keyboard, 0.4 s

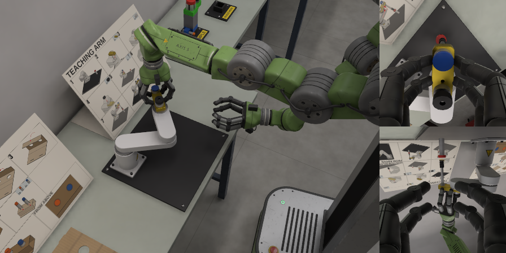R 95 1050 861, -99 -1 12, -12 0 -99, 34, tips 19 -25 146, 18 25 146, -18 25 147, -18 -25 147. L -106 971 864, 1 100 0, 96 -1 27, 23, tips 19 20 145, 18 -19 145, -18 -21 145, -18 22 146. Base. Camera 1155, 0 80 61, 100 0 0

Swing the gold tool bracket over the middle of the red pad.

L> a2 s1 q1 x15
